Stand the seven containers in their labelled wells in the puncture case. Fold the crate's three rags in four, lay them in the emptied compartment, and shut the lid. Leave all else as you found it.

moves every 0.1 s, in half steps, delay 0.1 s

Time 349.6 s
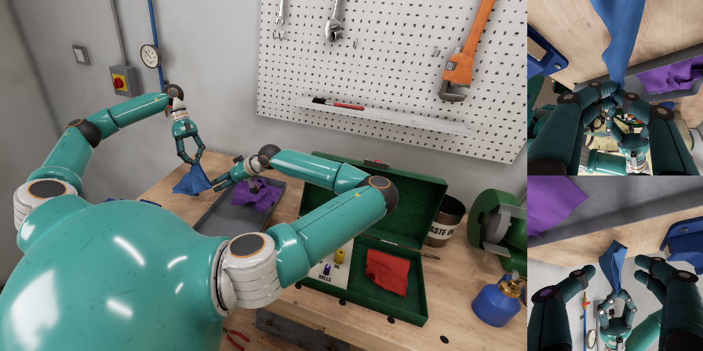C534 R470636445434565538446495416051t500465645i512534647m488534647e567595375 L444627461533586462576500565000t500506643i512494645m488495645e366599443

R472510520508476504500t500500501i500500501m500499500
R472514518506484502500i500499500
R474516514t500499500e480510524
R474518512e482502520
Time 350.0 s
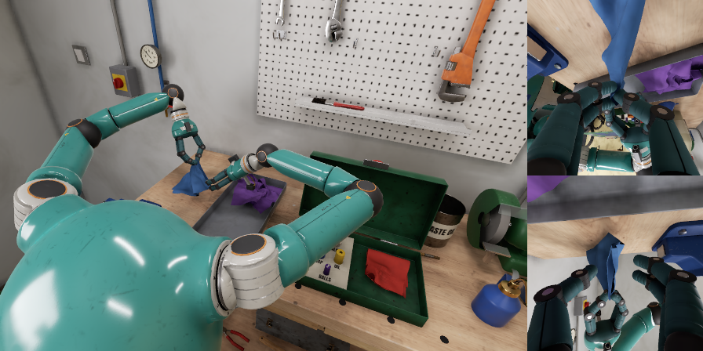C534 R463638449427561529462499408048t500467646i512532647m488531647e563603382 L444627461533586462576500565000t500506643i512494645m488495645e366599443

R474520512t500501500i500499500m500499500e482506520
R474522512e482508520
R476520510
R480516508t500501500
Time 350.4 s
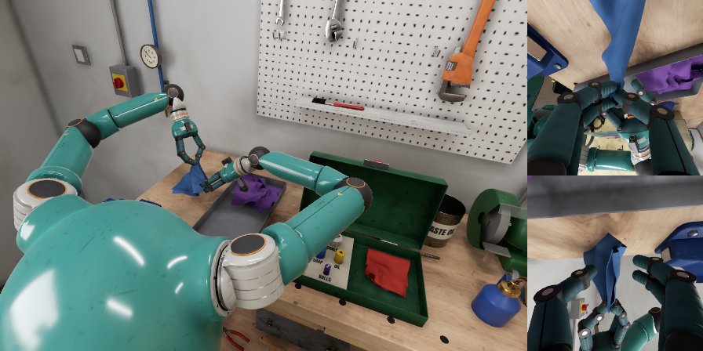C534 R457643452427561530462499408047t500467645i512531647m488531647e558604387 L444627461533586461576500565000t500506643i512494645m488495645e366599443

R484514506
R490510504
R494506502
hold
